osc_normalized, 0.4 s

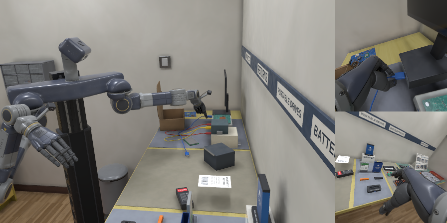R 464 -162 261, 24 38 -89, 94 13 31, 96, tips 15 -12 123, 21 106 124, 4 106 125, -13 107 122, -28 104 102. L -24 877 53, 22 30 -93, 81 -59 0, 3, tips 15 -32 125, 16 -57 127, 7 -44 74, -10 -41 66, -21 -39 59. Base. Camera 1323 -313 656, -80 52 -30, 56 83 -6

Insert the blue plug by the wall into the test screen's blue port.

[-0.001, -0.002, 0.000, 0.000, 0.000, 0.000, -1.00, 0.000, 0.000, 0.000, 0.000, 0.000, 0.000, 0.000, 0.000, 0.000, 0.000, 0.000, 0.000, 0.000, 0.000, 0.000, 0.055, 0.030, 0.000, 0.000, 0.000, 0.000, 1.00, 0.011, -0.114, -0.037, 0.018, 0.095, -0.042, 0.000, 0.000, -0.028, 0.000, 0.002, -0.022, 0.004, 0.000, -0.012, -0.002, -0.001, 0.003]
